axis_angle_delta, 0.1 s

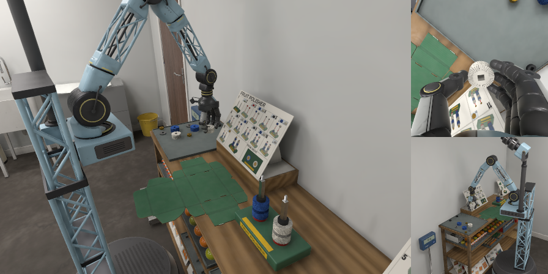R 627 15 149, 0 0 -100, 89 46 0, 52, tips 0 -36 176, 30 30 177, 0 40 179, -30 30 177. Base. Camera -86 -1053 740, 48 75 -45, 83 -56 -5

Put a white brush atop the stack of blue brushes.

position: -1.5 -5.0 1.7; rotation: -0.05 0.12 0.99 4.0; gripper: 3.7; thumb: 0.0 0.4 -0.1; index: 0.0 0.0 0.0; middle: 0.0 -1.1 -0.2; ring: 0.0 0.0 0.0
base: 0.0 0.0 0.0
